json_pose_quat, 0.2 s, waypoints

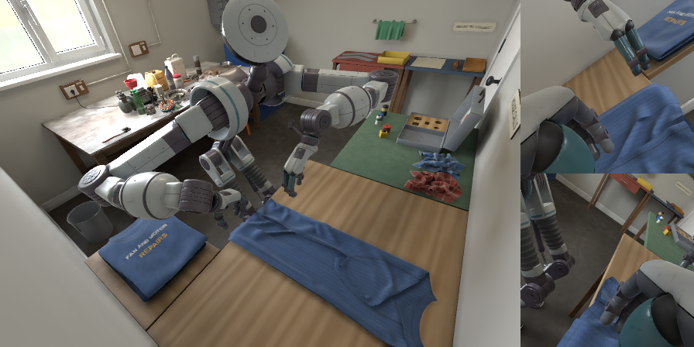R 306 -422 123, 1 1 -100, -2 100 1, 47, tips 22 24 153, 30 91 155, 6 92 155. L 432 -190 163, 3 0 -100, -3 100 -1, 42, tips 22 -28 153, 30 -89 154, 6 -91 154. Base. Camera 779 -790 797, -50 59 -63, 80 60 -8
{"right": {"position": [0.306, -0.422, 0.123], "rotation": [0.004, -0.008, 1.000, 0.005], "gripper": 0.047, "thumb": [0.022, 0.024, 0.153], "index": [0.030, 0.091, 0.155], "middle": [0.006, 0.092, 0.155]}, "left": {"position": [0.432, -0.190, 0.163], "rotation": [0.015, -0.017, 1.000, -0.003], "gripper": 0.042, "thumb": [0.022, -0.028, 0.153], "index": [0.030, -0.089, 0.154], "middle": [0.006, -0.091, 0.154]}, "base": [0.000, 0.000, 0.000]}

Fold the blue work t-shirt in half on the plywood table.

{"right": {"position": [0.305, -0.422, 0.122], "gripper": 0.046, "thumb": [0.022, 0.025, 0.153], "middle": [0.006, 0.091, 0.155]}, "left": {"position": [0.390, -0.196, 0.149], "rotation": [0.006, -0.012, 1.000, -0.001], "gripper": 0.045, "thumb": [0.022, -0.025, 0.153], "index": [0.030, -0.090, 0.155], "middle": [0.006, -0.091, 0.155]}}
